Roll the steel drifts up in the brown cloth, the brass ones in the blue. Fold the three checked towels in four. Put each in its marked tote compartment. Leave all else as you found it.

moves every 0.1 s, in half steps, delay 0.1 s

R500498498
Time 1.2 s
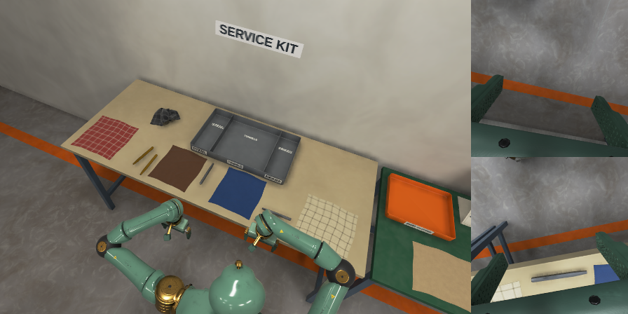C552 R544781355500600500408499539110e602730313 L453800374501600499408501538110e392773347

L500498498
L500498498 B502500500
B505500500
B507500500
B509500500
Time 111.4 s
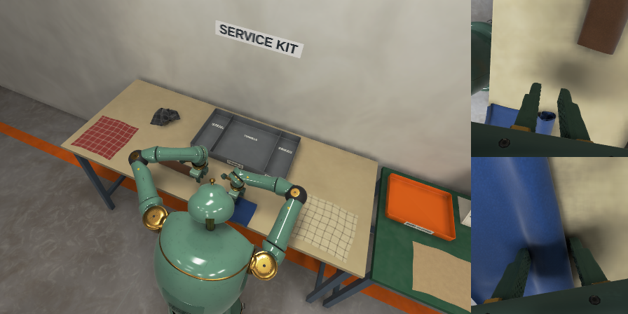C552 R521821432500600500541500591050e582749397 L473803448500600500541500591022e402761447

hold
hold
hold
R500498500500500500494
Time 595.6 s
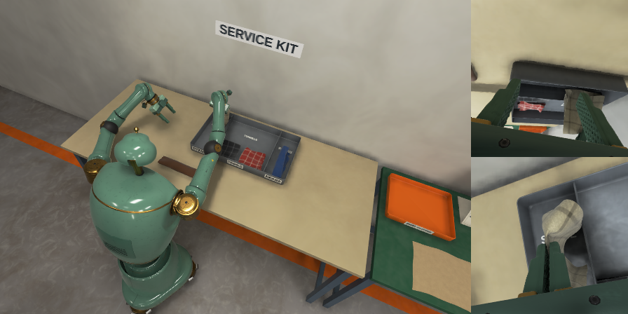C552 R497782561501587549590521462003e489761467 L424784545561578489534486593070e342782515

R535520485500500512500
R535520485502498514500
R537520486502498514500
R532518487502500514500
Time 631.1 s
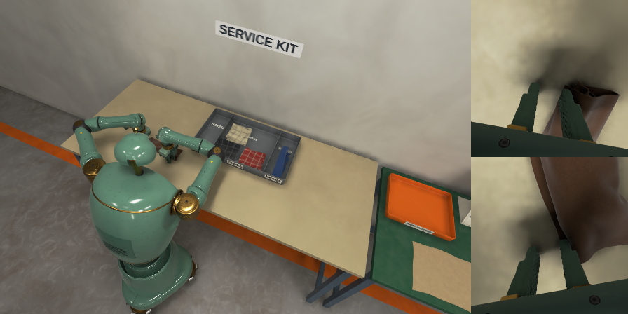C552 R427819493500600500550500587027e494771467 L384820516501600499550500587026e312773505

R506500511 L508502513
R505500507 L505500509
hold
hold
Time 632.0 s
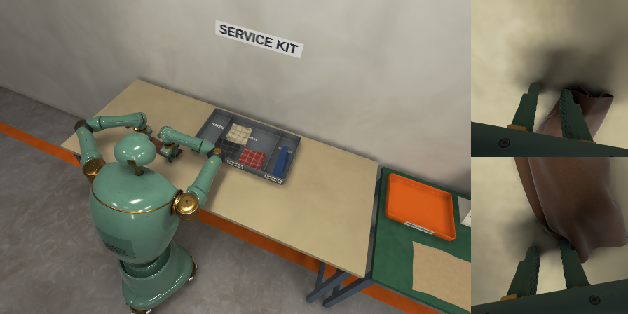C552 R428820495500600500550500587027e494773466 L385821519501600500550500587026e314774506

R497504493 L497506491
R492502485 L492506485500500502500
R489502480 L489504482
R489502480 L489504480
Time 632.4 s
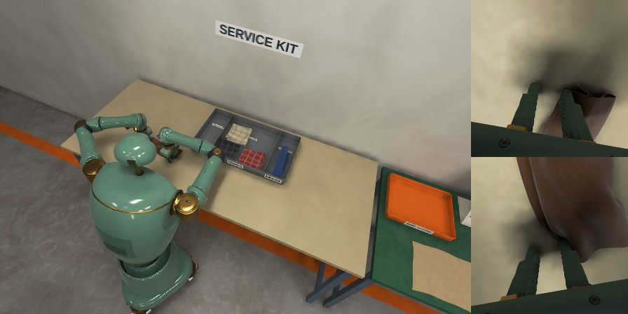C552 R428821494500600501550499587027e494773466 L385821518501600500550499587026e313774506

R489502480 L489504480
R489502480 L489504480
R489502480 L489504480
R489502480 L489504480
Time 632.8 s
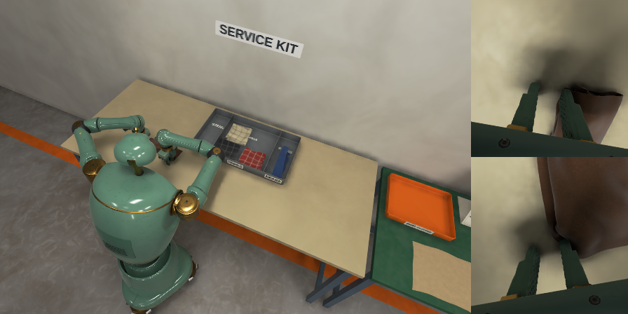C552 R426821490500600501550499586027e493772467 L383821514501600501550499587026e311774504

R489502480 L487504480
R489500482 L489504480
R492494487 L494496487
R499490496 L497490495
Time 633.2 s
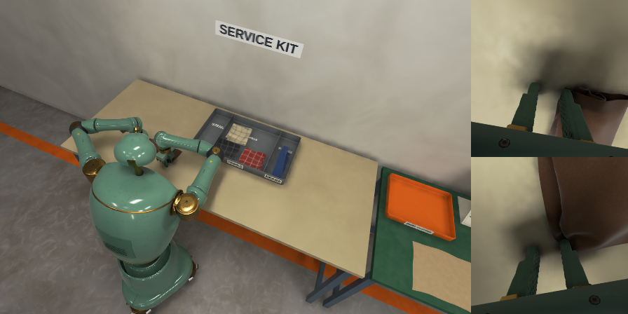C552 R423821486500600501550499587027e492771467 L381821510501600501550499587026e308774503

R505490507 L503492507
R508494513 L510496514
R511498518 L511498518
R511500518 L509498518
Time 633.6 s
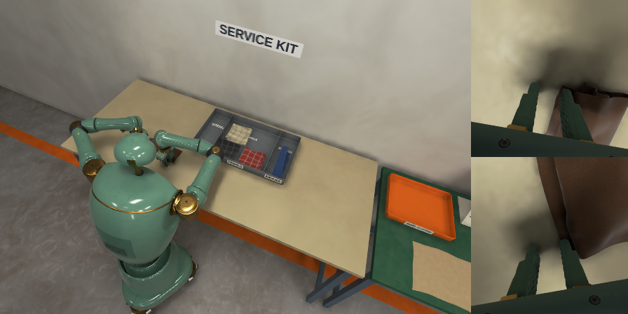C552 R424819487500600500550500587027e493770467 L381820511500600500550500587026e309773503

R507500509 L507498509
R502500502
hold
hold
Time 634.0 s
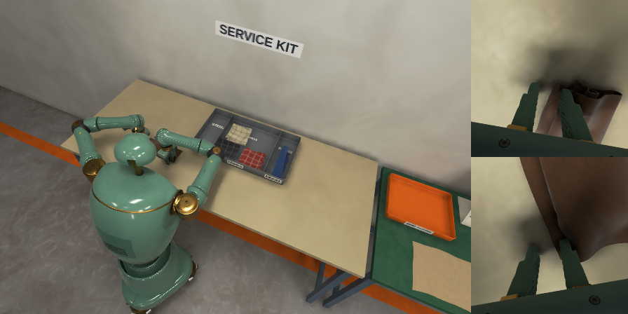C552 R426819490500600500550500587027e493771467 L383820514500600500550500587026e311773505

R500502498 L500504500
R500506498 L500508500
R500508500 L500510500
R498506500 L500508500500500500496
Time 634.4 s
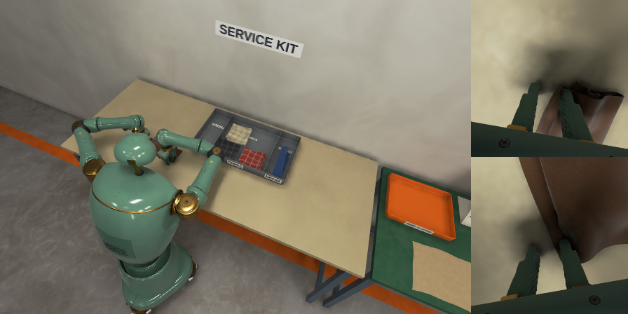C552 R426821490500600500550500587027e493771467 L383821514500600500550500587026e311774505

R497502495
R495502493 L498504498500500500495
R495502491
R496502489 L499504496500500500496
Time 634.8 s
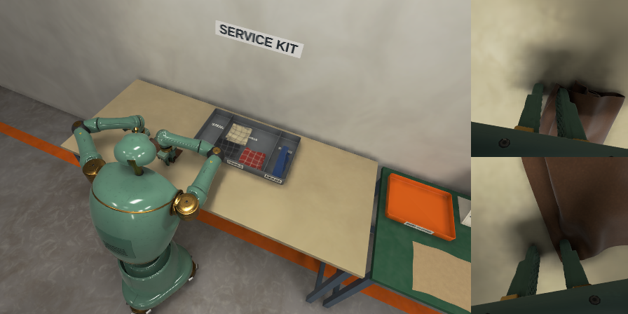C552 R425821489500600500550500587027e493772467 L383822514500600500550499587017e311774504

R495502491 L499504496
R495502491 L497504495498500500496
R493502491 L497504495
R494502489 L497504495498500502497
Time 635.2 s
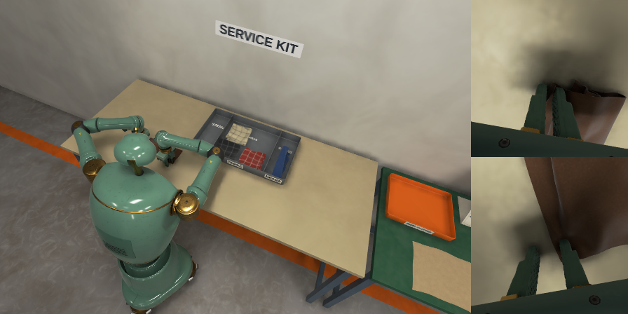C552 R424821487500600501550499587027e493771467 L382822514501600500550499587009e311774504

R494502489
R495502491 L499504496
R493502491 L499504496500500500495
R493500491 L497504495
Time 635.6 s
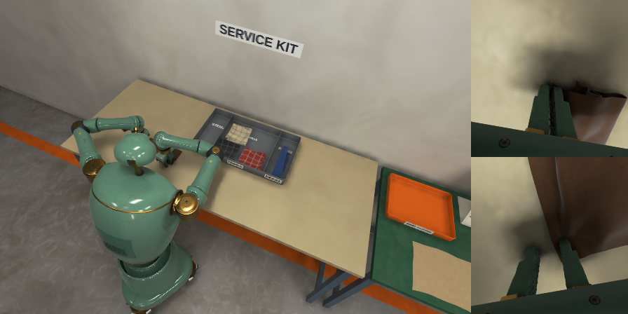C552 R423821486500600501550499587027e492771467 L382822513500600500550500587002e311774504

R497490493 L497502493
R499480496 L495500491
R500474498 L495496491
R502472502500500500510 L495494491
